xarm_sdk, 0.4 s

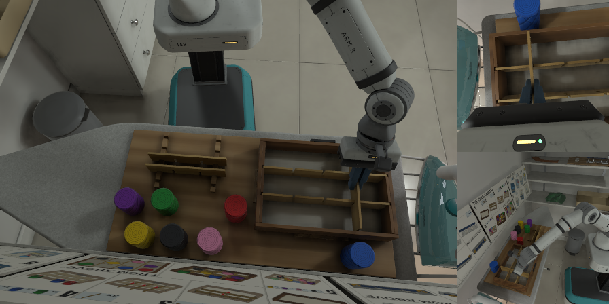R 681 390 944, 42 -5 -91, -11 -99 0, 4. Base. Camera 892 113 1649, -39 -2 -92, 3 100 -3
arm.set_servo_cartesian([681.1, 390.0, 944.2, -180.0, -25.2, -6.6])
arm.set_gripper_position(33)
base.move(0.0, 0.0, 0.0)

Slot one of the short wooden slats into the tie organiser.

arm.set_servo_cartesian([681.3, 389.9, 935.1, -179.9, -25.2, -6.6])
arm.set_gripper_position(0)
base.move(0.2, 0.0, 0.0)
